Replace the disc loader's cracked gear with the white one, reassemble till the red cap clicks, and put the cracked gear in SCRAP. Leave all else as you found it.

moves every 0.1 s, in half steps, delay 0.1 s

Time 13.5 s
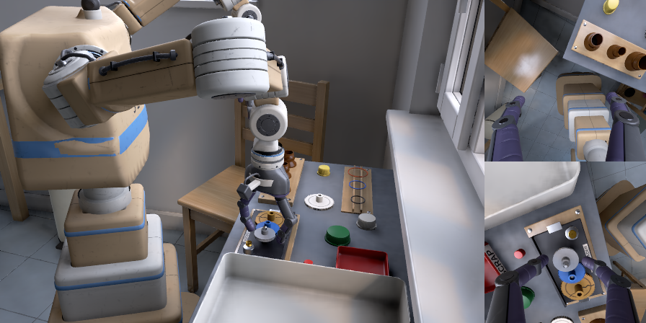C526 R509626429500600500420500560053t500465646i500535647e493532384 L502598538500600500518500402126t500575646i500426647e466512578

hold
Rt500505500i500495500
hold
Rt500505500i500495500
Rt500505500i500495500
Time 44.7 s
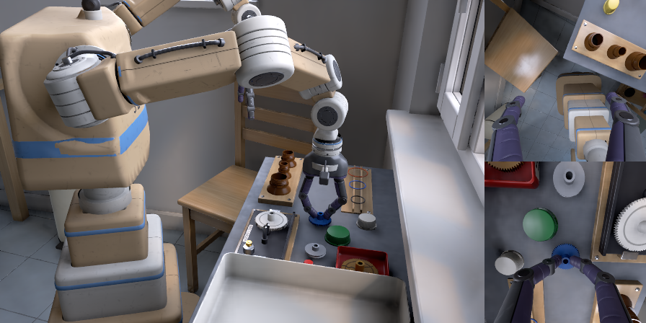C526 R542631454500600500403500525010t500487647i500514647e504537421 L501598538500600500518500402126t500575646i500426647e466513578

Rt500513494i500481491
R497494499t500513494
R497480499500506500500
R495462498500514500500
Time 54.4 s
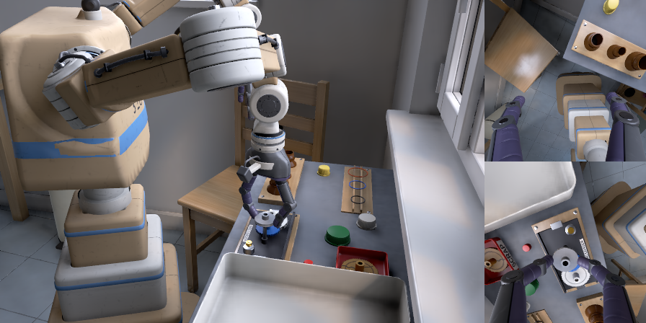C526 R510618429500600500420500560036t500474646i500526646e491528383 L502598538500600500518500402126t500575646i500426647e466513578

R496520502
R496522502
R498522501
R498518501
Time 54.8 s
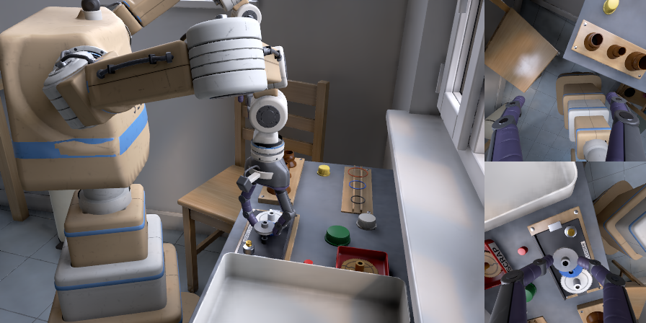C526 R509623429500600500420500560036t500474646i500526646e492531383 L502598538500600500518500402126t500575646i500426647e466513578

R498514501
R496510502
hold
hold
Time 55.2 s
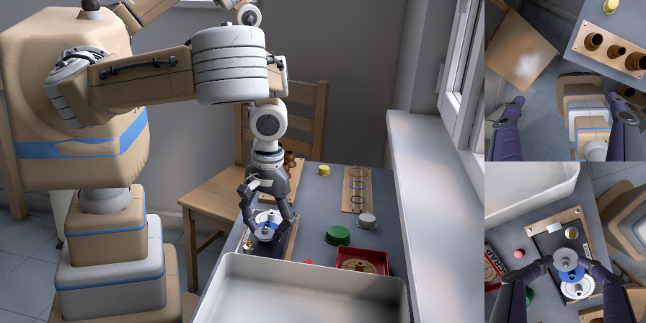C526 R509626429500600500420500560036t500474646i500526646e493533383 L502598538500600500518500402126t500575646i500426647e466513578

R498496501
hold
Rt500510497i500485496
Rt500504499i500495499
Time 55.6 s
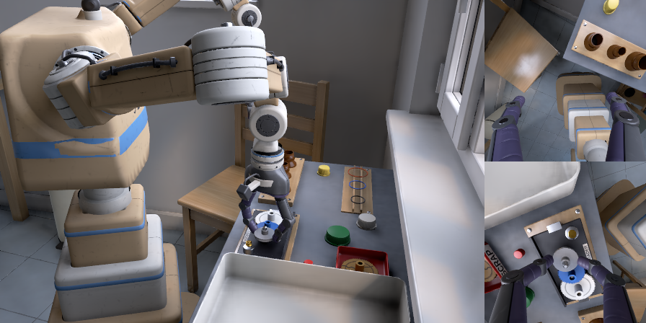C526 R509626429500600500420500560036t500474646i500526646e493533383 L502598538500600500518500402126t500575646i500426647e466513578

R498498501499502498500t500499500i500501500
Rt500497500i500503500
R496496502500504500500t500495500i500504500
Rt500492500i500507500
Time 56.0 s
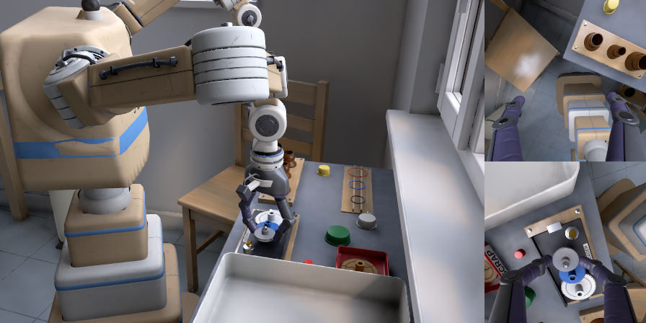C526 R509626429500600500421500561041t500471646i500529647e493533383 L501598538500600500518500402126t500575646i500426647e466513578

R498492501t500494500i500505500e500492504
R498478501t500497500
R496466502
R496472502
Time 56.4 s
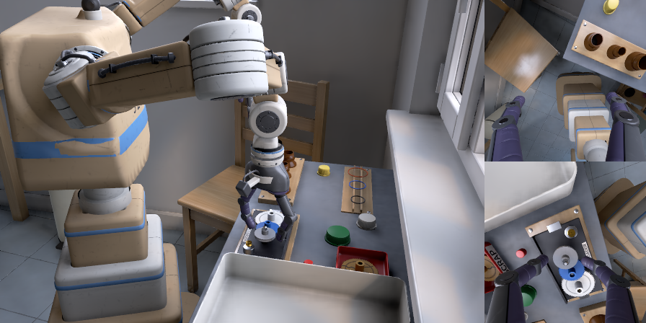C526 R509624429500600500422500562053t500465646i500534647e492532383 L502598538500600500518500402126t500575646i500426647e466513578

hold
hold
hold
R498486501t500512500i500488500
R500476500500502500500
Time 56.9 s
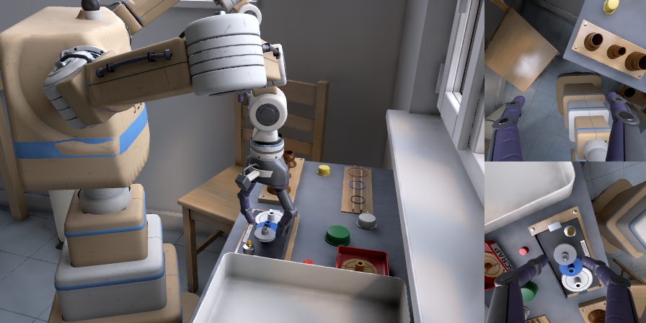C526 R509621429500600500422500562053t500465646i500534647e492530383 L502598538500600500518500402126t500575646i500426647e466513578

R507470496500514500500t500501500i500498500
R517470489500526500500t500511497i500483495
R530484480498534501500t500503500i500497500
R540500473498536501500t500513496i500481494
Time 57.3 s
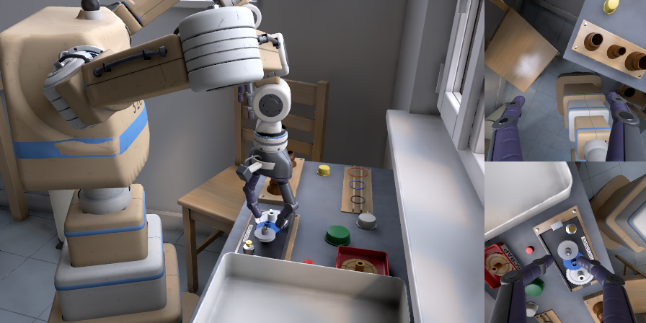C526 R512616427500600500430500571024t500478645i500519645e490528382 L501598538500600500518500402126t500575646i500426647e466513578

R544512471500534500500t500498501i500504502
R542518472499534498500
R539522474499534498500
R537528475499536498500t500498501
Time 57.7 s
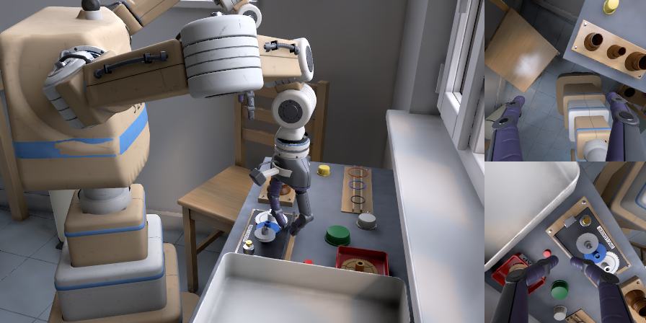C526 R520619422499600500447500585022t500479645i500518646e491531381 L502598538500600500518500402126t500575646i500426647e466513578

R531532478499536498500e511516508
R525532483499534498500
R519526488499534498500
R510518493499532498500
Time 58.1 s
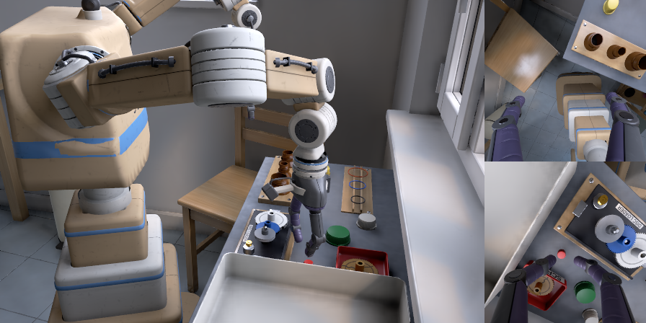C526 R528625417500600500471500596027t500477646i500521647e493534382 L502598538500600500518500402126t500575646i500426647e466513578

R504508498499522498500
hold
hold
hold
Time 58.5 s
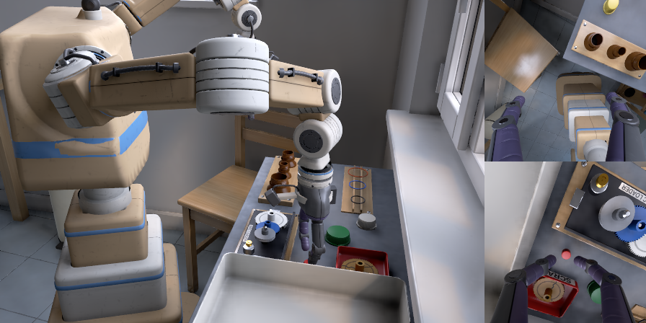C526 R529629416500600499486501599027t500477646i500522647e493537383 L502598538500600500518500402126t500575646i500426647e466513578

hold
R499510503
R500524504
R499528503
R498520501
